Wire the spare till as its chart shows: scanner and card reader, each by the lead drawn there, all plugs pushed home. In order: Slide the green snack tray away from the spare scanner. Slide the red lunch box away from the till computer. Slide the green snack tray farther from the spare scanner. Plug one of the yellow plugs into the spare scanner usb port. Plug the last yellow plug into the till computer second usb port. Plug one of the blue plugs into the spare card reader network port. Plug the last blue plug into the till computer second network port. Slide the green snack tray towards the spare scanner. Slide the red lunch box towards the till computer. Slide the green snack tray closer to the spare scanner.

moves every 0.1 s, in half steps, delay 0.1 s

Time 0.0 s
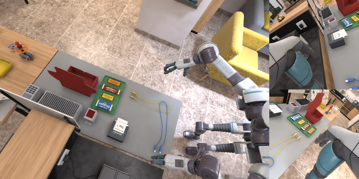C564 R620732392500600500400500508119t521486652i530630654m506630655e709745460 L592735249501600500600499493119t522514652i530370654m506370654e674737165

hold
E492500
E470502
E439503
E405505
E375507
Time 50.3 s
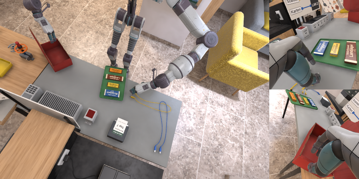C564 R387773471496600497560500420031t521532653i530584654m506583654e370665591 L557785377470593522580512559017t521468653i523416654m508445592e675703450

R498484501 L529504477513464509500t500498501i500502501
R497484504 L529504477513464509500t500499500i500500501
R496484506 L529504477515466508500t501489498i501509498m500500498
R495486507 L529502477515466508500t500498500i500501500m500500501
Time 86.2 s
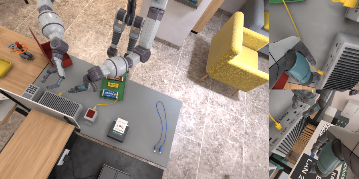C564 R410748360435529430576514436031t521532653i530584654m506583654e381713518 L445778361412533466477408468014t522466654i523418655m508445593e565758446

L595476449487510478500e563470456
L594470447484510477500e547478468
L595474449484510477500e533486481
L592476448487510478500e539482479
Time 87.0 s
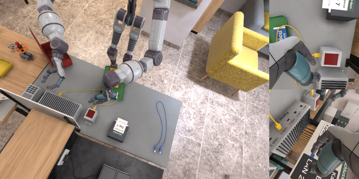C564 R410749360435530430576514436031t521532653i530584654m506583654e381713518 L485769340421553469446416492014t522466654i523418655m508445593e586749433

L595482449487508478500e558466478
L596488450487508478500e556468479
L597490452487506478500e558470482
L599490451487506478500e557470485
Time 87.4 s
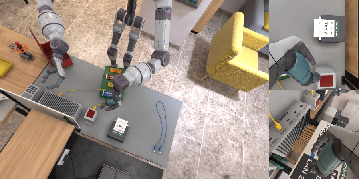C564 R410749360435530430576514436031t521532653i530584654m506583654e381713518 L505766330429562467434425503014t522466654i523418655m508445593e598742428

L599490451487506478500e555470489
L597496452486508476500e554472491
L597502452486506476500e553472494
L596504450487506478500
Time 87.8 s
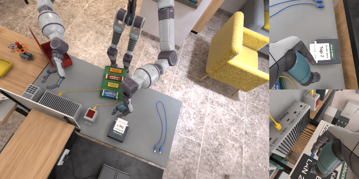C564 R411749360435530430576514436031t521532653i530584654m506583654e381713518 L526765319438570465423438514014t522466654i523418655m508445593e610736426

L597506452488506477500
L597514452488506477500
L597518452488504477500e540478500
L595522453489504478500e538478499
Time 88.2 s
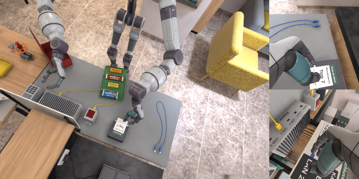C564 R410749360435530430576514436031t521532653i530584654m506583654e381713518 L546767309448576461415453522014t522466654i523418655m508445593e619731425

L595524453491504478500e533480499
L594530456491504478500e527486500
L593532454490504476500e523488502
L591532455491504478500e518488500
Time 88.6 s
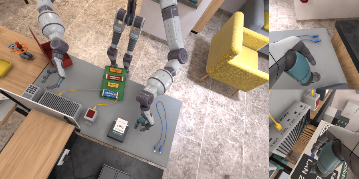C564 R411749360435530430576514436031t521532653i530584654m506583654e381713518 L566773300459581458409468527014t522466654i523418655m508445593e626727425

L591534455491502478500e513488500
L591534455489502478500e511490499
L589534454488504477500
L584532458491504478500
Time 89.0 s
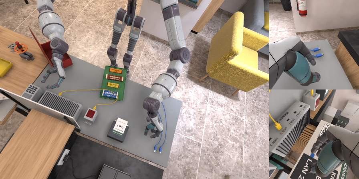C564 R410748360435529430576514436031t521532653i530584654m506583654e381713518 L585780290471584454406485532014t522466654i523418655m508445593e629725425

L575530463493502481500
L559522471493502486500
L541516480495500489500
L520508490495500494500
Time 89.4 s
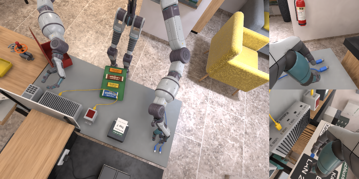C564 R411749360435530430576514436031t521532653i530584654m506583654e381713518 L600785283480585451406498534014t522466654i523418655m508445593e629724424

hold
hold
hold
hold
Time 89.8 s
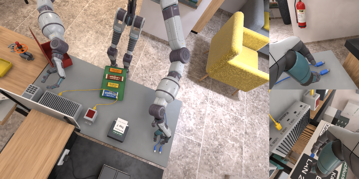C564 R410748360435529430576514436031t521532653i530584654m506583654e381713518 L602786282482585450406500534014t522466654i523418655m508445593e629724424

hold
hold
hold
L498502501
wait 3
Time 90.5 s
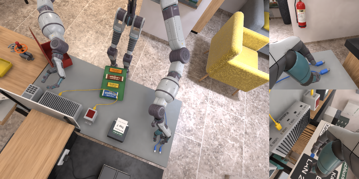C564 R410748360435530430576514436031t521532653i530584654m506583654e381713518 L602786282482585450406500534014t522466654i523418655m508445593e628724424

L496514487500492500500
L491530473500484500500
L485540470500482500500
L489538474502484499500e429494468
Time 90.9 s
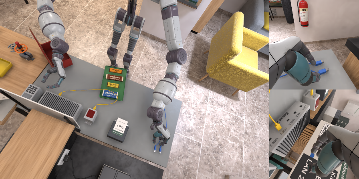C564 R411748361435529430576514436031t521532653i530584654m506583654e381713518 L601790279485585449404499528014t522466654i523418655m508445593e622725422

L494532483e446492476
L499526489499494498500
L499524494
L498526496
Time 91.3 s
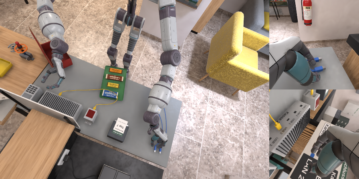C564 R410748360435529430576514436031t521532653i530584654m506583654e381713518 L600796275488585448402500522014t522466654i523418655m508445593e610724417

L498518496
Lt499501500
Lt498501500
Li499500500
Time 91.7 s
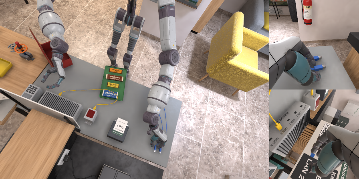C564 R410748361435530430576514436031t521532653i530584654m506583654e382713518 L600798275488585448402499522013t523465653i524418655m508445593e607724417

Lt497502500
L500510496
L500508496t498499500i500502500
Lt498496500i500505500
Lt499496500i501506500
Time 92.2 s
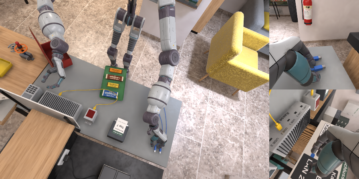C564 R410749361435530430576514436031t521532653i530584654m506583654e381713518 L600798275488585448402499522013t523465653i523419655m508445593e607724416

L501508497t499496500i501506500
Lt499496500i501506500
Lt499495500i501506500
Lt499495500i501506500
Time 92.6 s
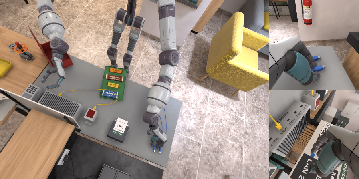C564 R410748361435530430576514436031t521532653i530584654m506583654e381713518 L599797275488585448402499522007t523463653i524426655m508445593e607724416

L502508499t498494500i500506500
Lt498498499i500503499
Lt499492497i501507497m500500498
Lt499485495i502512495m500501496
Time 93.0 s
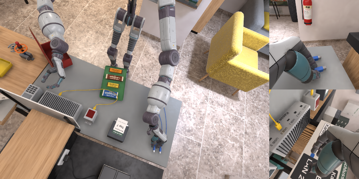C564 R410748361435529430576514436031t521532653i530584654m506583654e381713518 L599797275488585448402499522003t523461654i524431656m508445593e607724416

Lt500480494i503516494
L504504498t500482495m500500496
L504490500m500500496
L504474503m500500496
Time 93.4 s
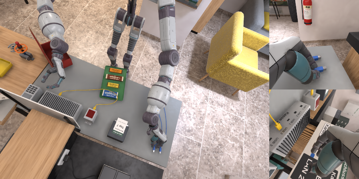C564 R410748361435529430576514436031t521532653i530584654m506583654e381713518 L599798275488585448402499522000t523460653i525432655m508446589e607724416

L502460504t501486496i502513495m500500496
L503456505t501491498i501509497m501500496
L503462505t501493498i500507497m501500496
L500470504m500500496
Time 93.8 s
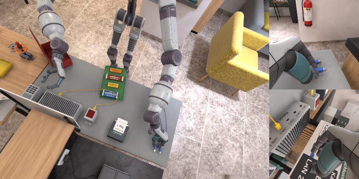C564 R411748360435529430576514436031t521532653i530584654m506583654e381713518 L600791275489585448402500521000t521459653i525431655m509446584e612723417

L501484502i501507498m500499497
Lt502493498m500499498
hold
hold
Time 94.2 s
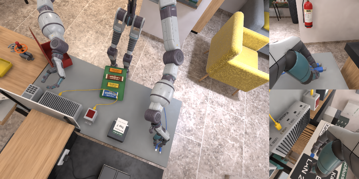C564 R410748360435529430576514436031t521532653i530584654m506583654e381713518 L600786276489585448402500521001t522459653i524430655m509445579e615723418

R504494500502498499500 L484496517503500505500
R507488501505498497500 L467488537505500511500e532506515
R511482499507496496500 L451482558508500516500e546510524
R515482499507494496500 L443476570510498520500t502491498i502510497m500499499e547514528
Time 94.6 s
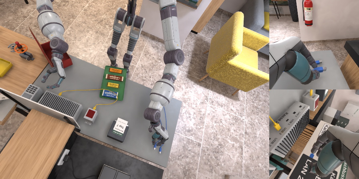C564 R411747360436531430576514437031t521532653i530584654m506583654e381711518 L597786279486585449402496521001t522459653i524431655m509445579e618724419

R518476500509492496500 L434476579511498522500t502489497i502511496e544518530
R520474499511492495500 L431474581512500523500t502488497i502513495e538516528
R521464497513492494500 L426472581512500523500t502486496i502514495e530514525
R523466497513490494500 L428474580512500523500t502484495i502515494e522514522
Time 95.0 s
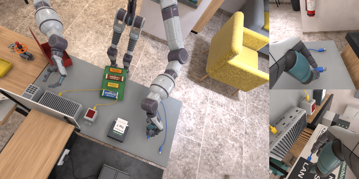C564 R415742360440536429580516442031t521532653i530584654m506583654e378704515 L583780294474585454404481520001t522459653i525431655m509444578e627727425

R524464499513490494500 L425478578512500523500i503516494e512518521
R523464497514490493500 L421480575512500523500e504518516
R523462497514490493500 L415482571513500522500e493520512
R521466497513488491500 L410484567513500522500e484522508
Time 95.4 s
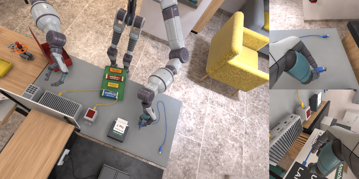C564 R420735360447545428584518449031t521532653i530584654m506583654e376693512 L567775311461583459408465517001t522459653i525431655m509444578e630730430

R517468498513488491500e494442483 L406488562512500523500e476526505
R512468496513490491500 L404490559511500522500e469526504
R505470497512490492500 L401492553511500522500e459526503
R499474498512490492500 L399496548510500520500e452526502
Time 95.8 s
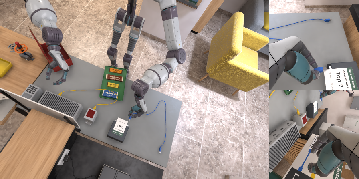C564 R424729359455554429589517457031t521532653i530584654m506583654e375682508 L548772324449578465414450514001t522459653i525431655m509444578e626735431

R491478500513490491500 L395500545510500520500t503487496i502514495e446528500
R487478500511488490500 L393500542509498518500t503492498i501509497e442526500
R479484502511488490500 L394500539509498518500t503493499i501507498e440526501
R471486501511488490500e497482504 L394500539509500518500e438524502
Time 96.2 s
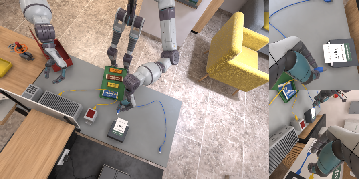C564 R423724359463562430592515465031t521532653i530584654m506583654e374675508 L527772333439573469422439510001t522459653i525431655m509444578e616741432

R467490501510490488500e497490504 L395502541509500518500e437524504
R462490501508490489500 L395502541509500518500e436524507
R457494503508490489500 L394500539507500519500e436524507
R451500504506488490500 L394500539507500519500e436522510
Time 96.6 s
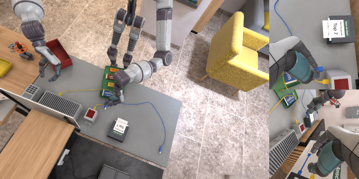C564 R417722360473568432596511473031t521532653i530584654m506583654e374673509 L505771342431567473430429505002t523459653i525430655m509444578e603746432

R450508507505488493500 L394502539507500519500e435520512
R450510507504488496500 L394500539509500518500e433518513
R452516511504490500500 L395502541509500518500e434518515
R454524511502490504500 L395502541507500519500e435518517
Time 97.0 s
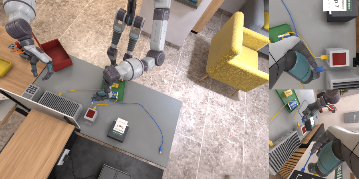C564 R408723361483572433598506482031t521532653i530584654m506583654e374676510 L483771350423559476440420501002t523459654i525430655m509444578e589750435

R459524511499492507500 L395500541507498519500e433516518
R461530515500492509500 L395500541507498519500i501509497e432514520
R463532516498492510500 L395502541507498519500e432512520
R465532515496492511500 L394502539507500519500e432508520
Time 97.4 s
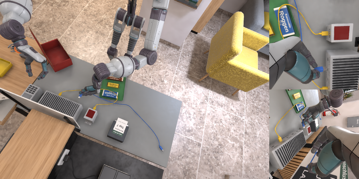C564 R399728364485572432599510489031t521532653i530584654m506583654e373679512 L461771358416549478450413496002t523459654i525431655m509444578e575753438

R467538514495494513500 L395502541509500518500t501490497i501510496e431508523
R467536514495494513500 L395502541509500518500t502488497i502512496e432506525
R468534516495494513500 L394504539507498519500t502487496i502513495e433504527
R468534516496494511500 L394508539507498519500t502485496i502515495e434504528
